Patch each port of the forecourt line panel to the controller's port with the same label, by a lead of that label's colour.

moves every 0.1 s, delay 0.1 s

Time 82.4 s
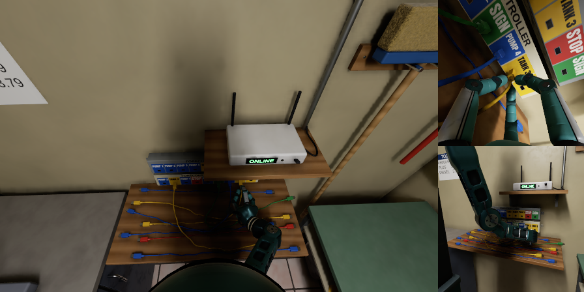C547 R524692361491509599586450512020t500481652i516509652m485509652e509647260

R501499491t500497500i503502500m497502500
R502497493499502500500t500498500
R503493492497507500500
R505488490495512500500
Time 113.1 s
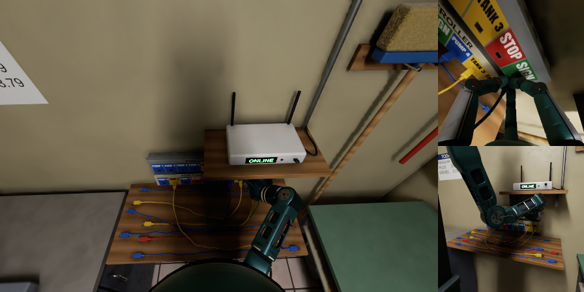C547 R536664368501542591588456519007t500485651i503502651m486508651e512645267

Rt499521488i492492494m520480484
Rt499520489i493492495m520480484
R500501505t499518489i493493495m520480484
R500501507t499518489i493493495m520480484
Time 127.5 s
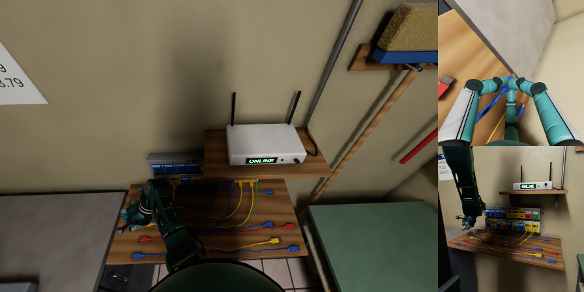C547 R403687332426564520486456589006t500486651i502501650m485508651e475639279

R523488524501519504500i495495497m515488491
R527490522502519504500i495495496m515488490
R529491522502518504500i496495496m515488490
R532492521502518504500i496496496m515487490
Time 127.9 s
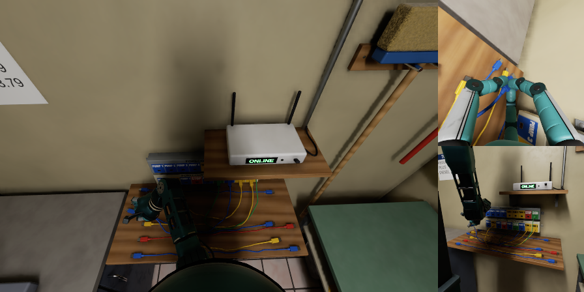C547 R413682342430560540512455588006t500486651i502501650m485508652e481643274

R534493520502519504500i496496497m514487490
R536495518502519504500t500515491i495495496m516486489
R538496517502518504500t500514492i496495497m514487490
R539498515502518503500i496495497m514487490
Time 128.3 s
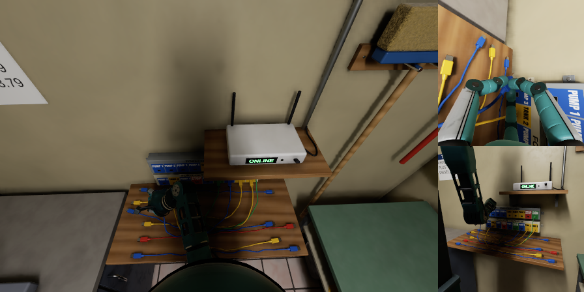C547 R428679350440555558537454581006t500486651i502501650m486508652e487646269

R541499514502519503500i496495497m514487490
R543501512502519502500i496495497m514487490
R544503510502519502500i496496497m514487490
R545505508502519502500i496496497m514486490
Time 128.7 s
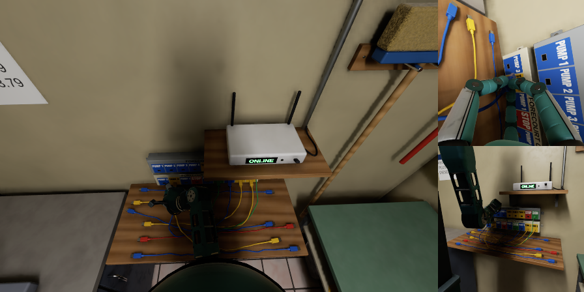C547 R446678356455551573558454567006t500486651i502501650m486508651e492648261

R545508505502519502500i496496497m514486490
R545510503502519501500i496496497m514486490
R545513501502519500500t499515492i495495497m515485489
R546516499501519500500i496496498m514486490
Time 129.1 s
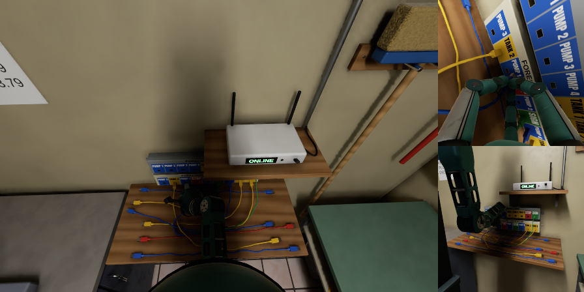C547 R465681358475548584575454548006t500486651i502501650m486508651e495649253

R542520499500518501500t499516491i495495497m515485489
R536520501500515501500t499515491i496496497m514486489
R524516503500510500500i496496497m514486489
R513510503500506500500i497496497m514486489
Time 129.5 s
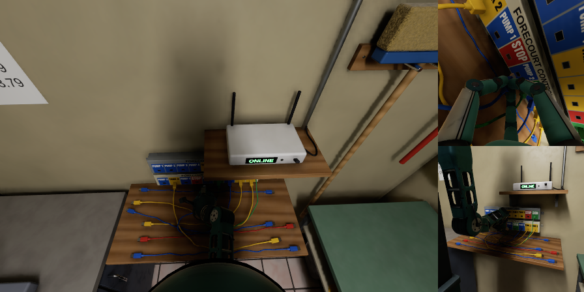C547 R482688358495548588584455530006t500486651i502501650m486508651e495650247

R504505502t499515492i497496498m514485490
Rt499515492i497496498m514485490
Ri497496498m514485490
Ri497496498m514485490
R500501501i497496498m514485490
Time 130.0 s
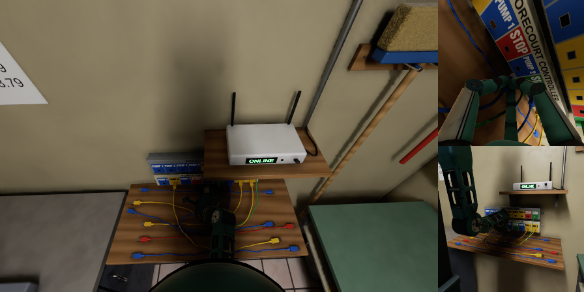C547 R484689359498548588585455527006t500486651i502501650m486508651e495650247

R500501504499500500500t499516491i497496497m514485489
R500501507498501500500t499516491i497496497m514485489
R500501512496501501500t499516491i497496497m514485489
R500501515495501502500i497496498m514485490
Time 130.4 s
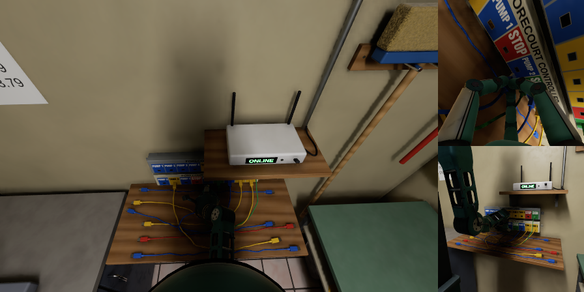C547 R484689360498549587585455527006t500486651i503501650m486508651e496650249

R500501515t499516491i497496498m514485489
R500501512t499516491i497496498m514485489
R499501508499500500500t499516491i497496498m514485489
R500500506i496496498m515484489
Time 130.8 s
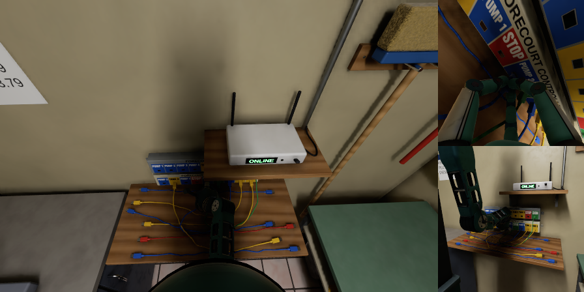C547 R484690365498553585586458528006t500486651i502501650m486508651e496649255

R500500506t499518489i495495496m517483487
R500501506t499520488i493494495m519481486
Rt499521487i492493494m520481484
Rt499520488i493494495m520481484
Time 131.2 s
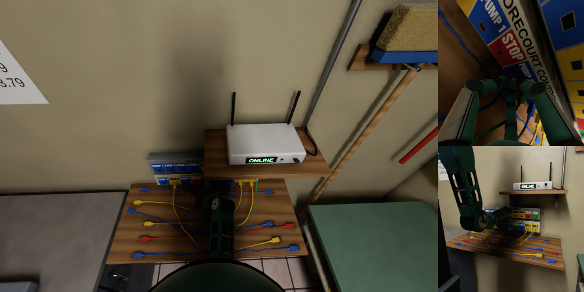C547 R484689366498554584586458528005t500486651i502501650m486508650e496649257

Rt499520488i493494495m520481484
R500501503t499520488i493494495m520481485
R500501501t499520488i493494496m520481485
R501502496t499520488i493494496m520481485
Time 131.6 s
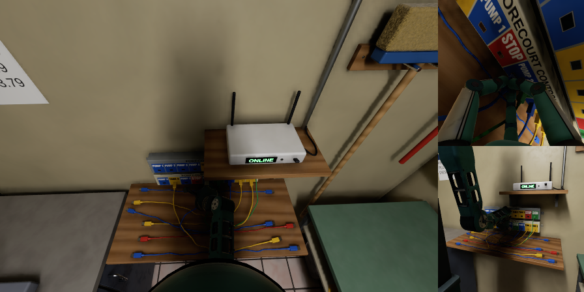C547 R484689366498554584586458528005t500486651i502501650m486508650e496649257

R501501491t499520488i494494496m520481485
R500501490t499518490i495495497m517482487
R500501492t499514493i498497498m514484490
R500501496t499515492i498497498m514484490
